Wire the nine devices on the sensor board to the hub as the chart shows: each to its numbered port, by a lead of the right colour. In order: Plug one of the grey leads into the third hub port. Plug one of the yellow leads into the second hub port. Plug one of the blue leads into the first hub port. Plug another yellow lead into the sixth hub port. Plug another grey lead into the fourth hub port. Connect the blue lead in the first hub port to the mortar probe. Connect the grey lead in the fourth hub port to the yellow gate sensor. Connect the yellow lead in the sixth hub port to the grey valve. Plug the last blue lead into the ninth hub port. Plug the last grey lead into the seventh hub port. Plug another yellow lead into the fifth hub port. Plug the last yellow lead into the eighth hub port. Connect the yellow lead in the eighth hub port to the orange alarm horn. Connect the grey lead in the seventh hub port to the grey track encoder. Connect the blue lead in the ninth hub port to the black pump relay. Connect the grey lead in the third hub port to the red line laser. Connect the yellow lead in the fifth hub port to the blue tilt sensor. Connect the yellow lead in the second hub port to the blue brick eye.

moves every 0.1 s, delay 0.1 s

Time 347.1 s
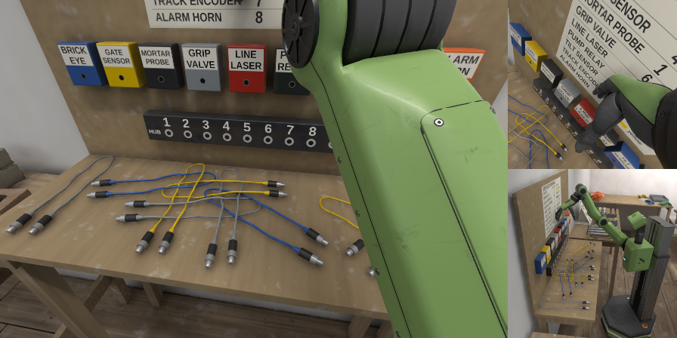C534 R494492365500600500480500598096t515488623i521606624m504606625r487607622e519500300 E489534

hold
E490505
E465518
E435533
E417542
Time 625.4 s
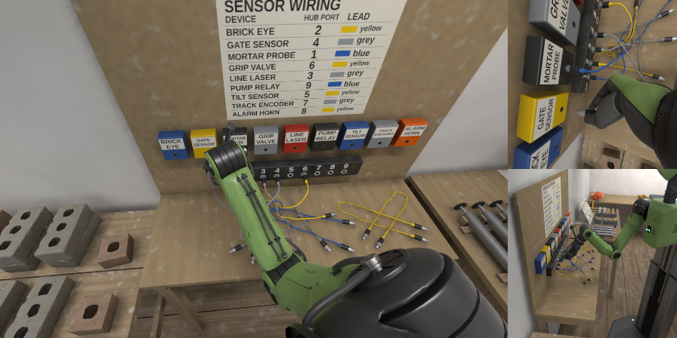C546 R467622370428543555557582510003t517535624i516559626m506545563r490543556e518628295 E466546

R495495501494512508500
R496496502495511506500
R497498503495508505500
R497501508498505502500
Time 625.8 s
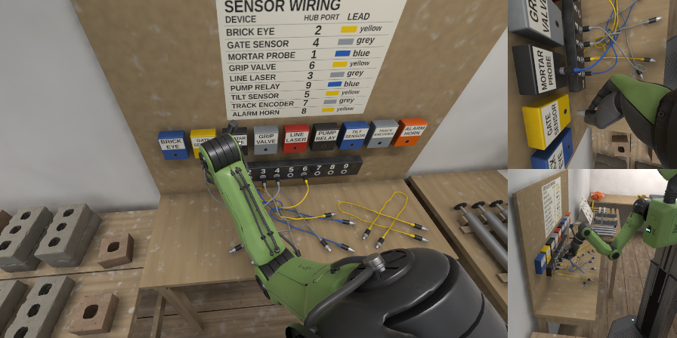C546 R465620371434542562549587494003t517535624i516559626m506545563r490543556e514626297 E466546

R498505512
R499504509500500499500
hold
hold
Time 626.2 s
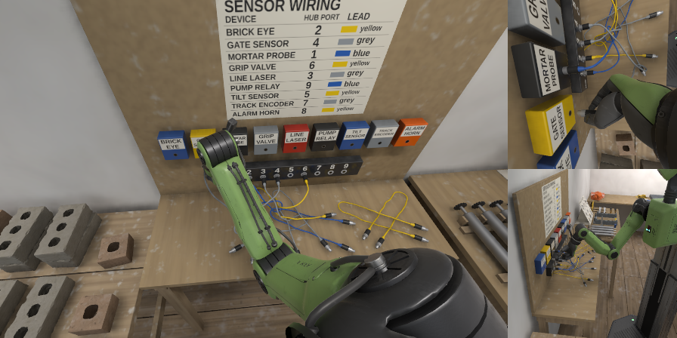C546 R465622374435542563549587493003t516535624i516559626m506545563r490543556e514625298 E466546

hold
hold
hold
hold
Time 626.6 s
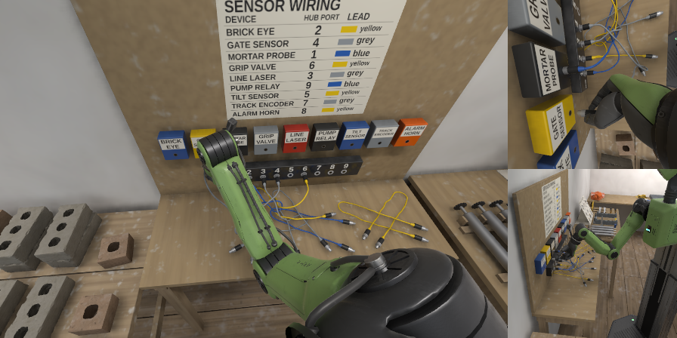C546 R465622375435542563549587493003t516535624i516559626m506545563r490543556e514625298 E466546

hold
hold
hold
hold
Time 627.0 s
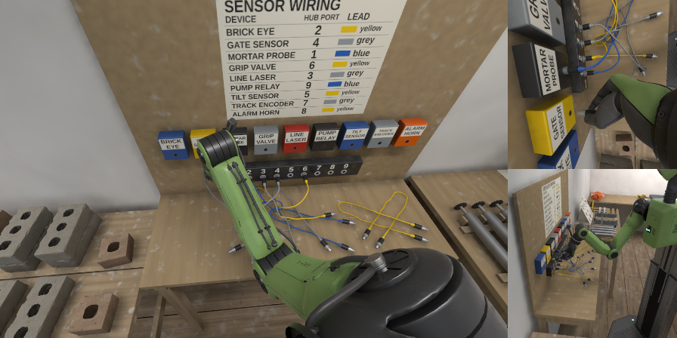C546 R465622375435542563549587493003t516535624i516560626m506545563r490543556e514625298 E466546

hold
R500500503503499501500
R500500507505499501500
R500500508
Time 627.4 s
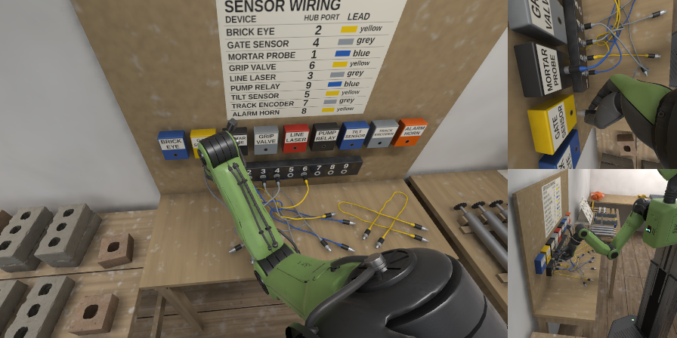C546 R465621376434540564549587496003t516535624i516560626m506545563r490543556e514625298 E466546

R499500507501500500500
R498500506
R499500506500500499500
R499499506
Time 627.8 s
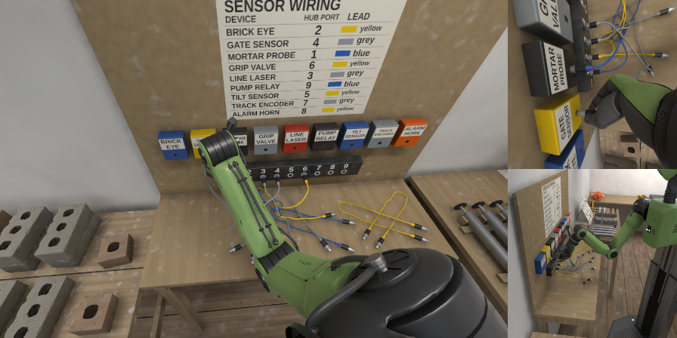C546 R464622379434539565549587498003t516535624i516560626m506545563r490543556e515625299 E466546

R499498505
Rt501517494i503481492
Rt502520492i504477490
Rt502524490i505474488
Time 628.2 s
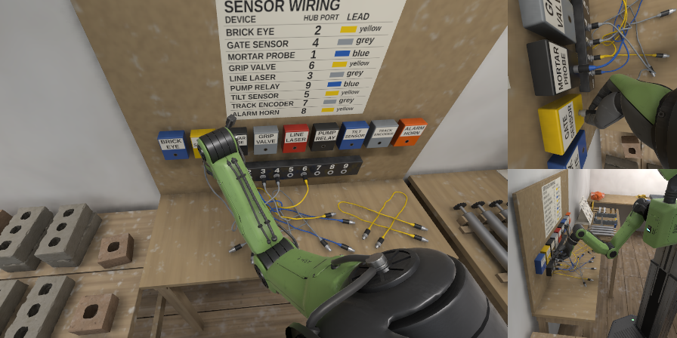C546 R464621380435540564550587497002t516535624i516559625m506545563r490543556e514624301 E466546

Rt503527488i506471486
Rt504530486i506468483
Rt504533484i507466481
hold
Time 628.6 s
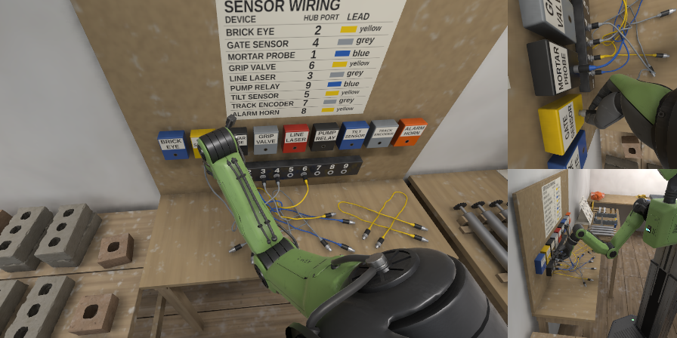C546 R464621380435540564550587497001t516536624i516559625m506545563r490543556e514624301 E466546

R499500502t504533483i507465480
R499500504501500500500
R498499507
R497499509
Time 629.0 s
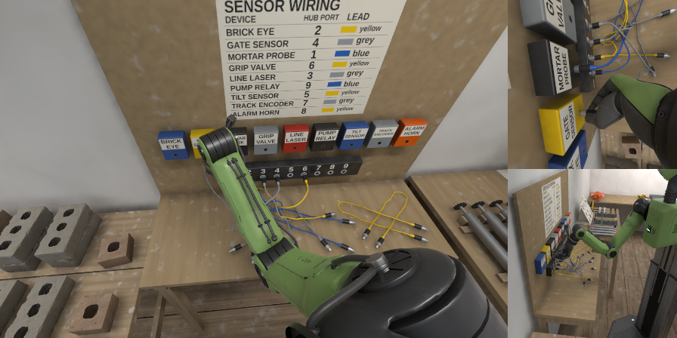C546 R464621381435539565550587498001t515536624i516560625m506545563r490543556e514624301 E466546

R496498511
R496498512
R496499512501500500500
R496499510t506531485
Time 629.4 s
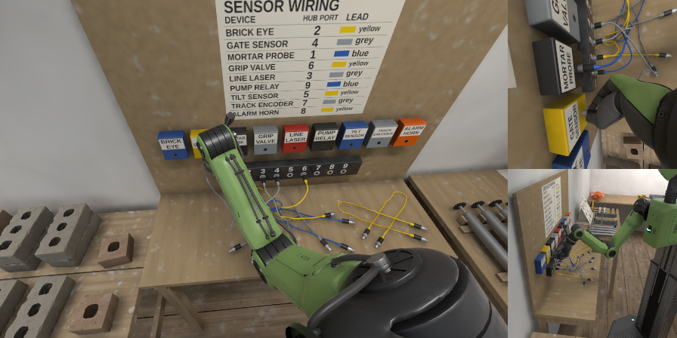C545 R463621383435540565550586497001t514537623i516560625m506545563r490543556e513622303 E466546

Rt506532483
R497500507
R499500503
R500501500
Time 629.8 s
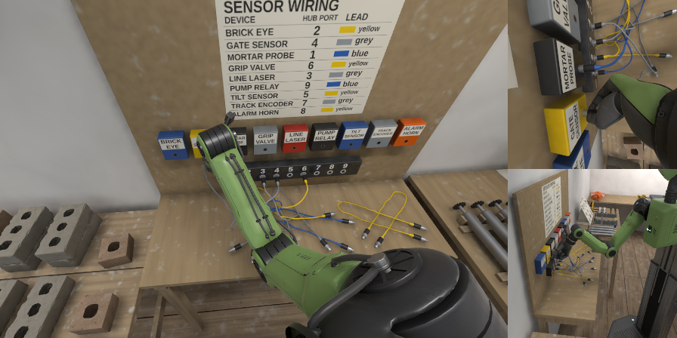C545 R464621383435540565550586497000t514537623i516560626m506545563r490543556e513622303 E466546

R500501498
hold
R500500499i506465481
Rt503525489i505472487m500500499
Rt502518493i503480492r500500499
Rt501513495i502484494
Rt500506498i501493498
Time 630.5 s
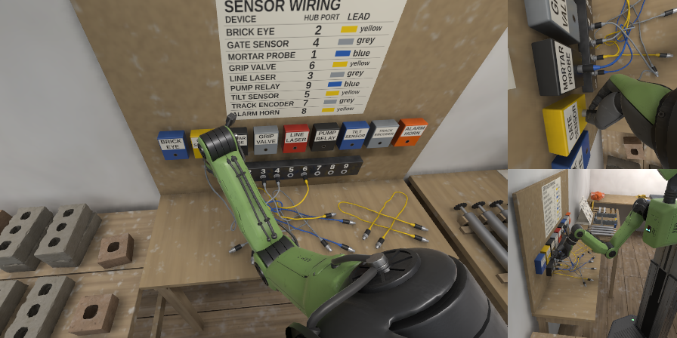C546 R464621382435539565550587498002t515535624i516560626m506545562r490543555e514623301 E466546

Rt500501500i500501500m500500501r500500501
Rt500499500i500502500r500500501
Rt500498500i500503500
Rt501497500i500503500
Rt501492500i500507500m500500502r500498503
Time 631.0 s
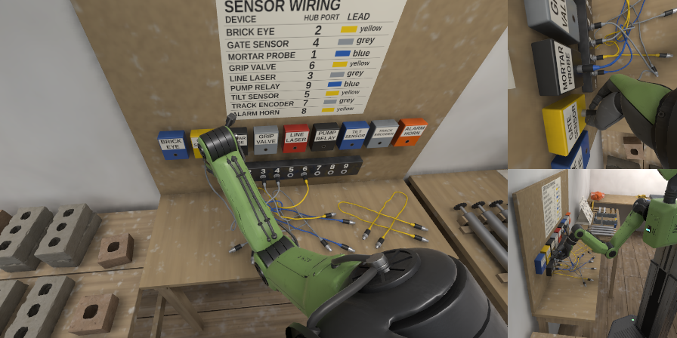C546 R464621382435539565550587498006t514533624i516563626m507545563r490543556e514623302 E466546

Ri499504500m500499506r500499505
Rt500495500r500499505
Rm500500506r500499506
Rm500501504
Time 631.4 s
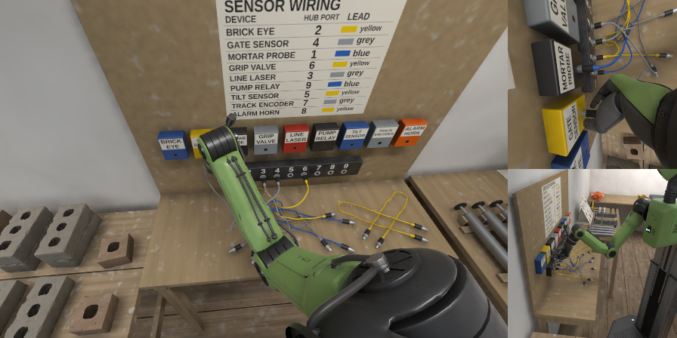C546 R464621382435539565550587498015t515526624i515568626m507544569r490542562e514623301 E466546

R504497495m500500502r500499504
R510494487500500499500m500500502
R518494479501499497500
R525496473502497495500m500500502
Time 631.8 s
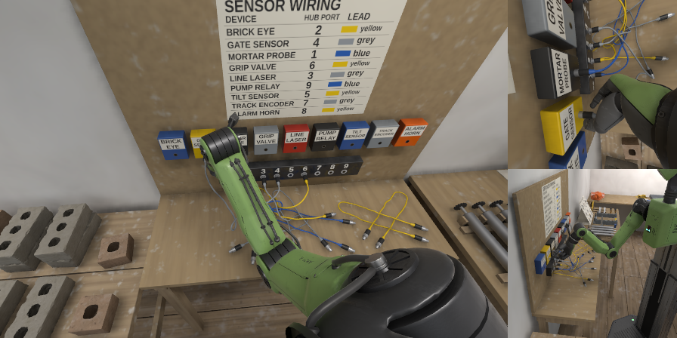C546 R467620378435540565551586498015t515526624i515568626m507544572r490541565e516624300 E466546

R530500470503494491500
R533504470503491488500
R535509471503491487500m500499501
R536512472503491486500
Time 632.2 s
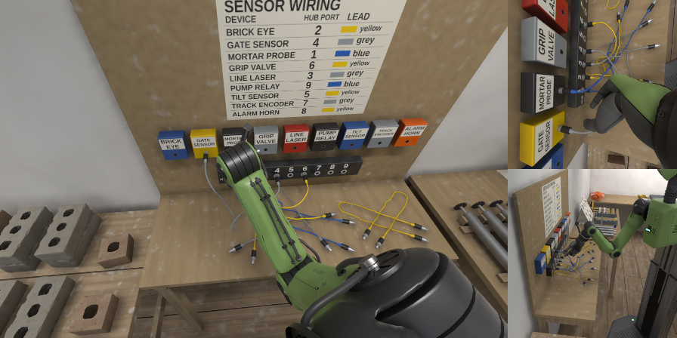C546 R480620365435546560562578508015t515526624i515568626m507544573r490541566e526629294 E466546

R537514474502491485500
R537515476502492485500
R536516479501492485500
R535516480500493485500
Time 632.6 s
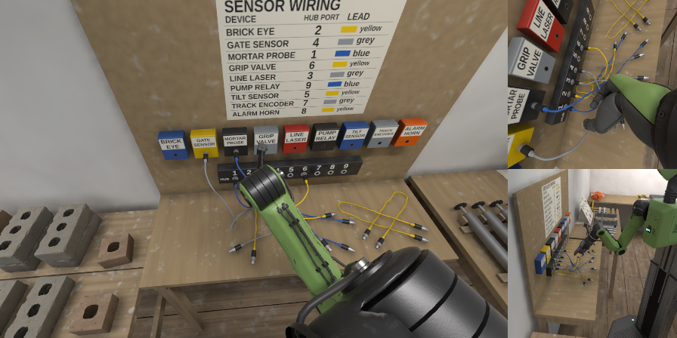C546 R497627354439558554576562519015t515526624i515568626m507543574r490541566e544632286 E466546

R533516482499493485500
R532515483498493485500
R530513485498493485500
R526511487497494487500
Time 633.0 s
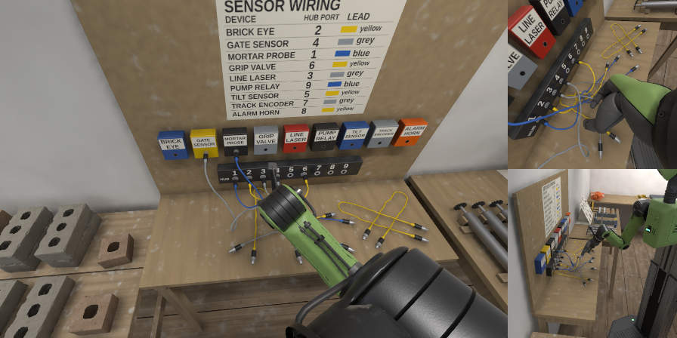C546 R512634346448571547585544528015t515526624i515568626m507543574r490541566e562629280 E466546

R521510489497496490500
R517508491498496492500
R510504495499497494500
R504501498
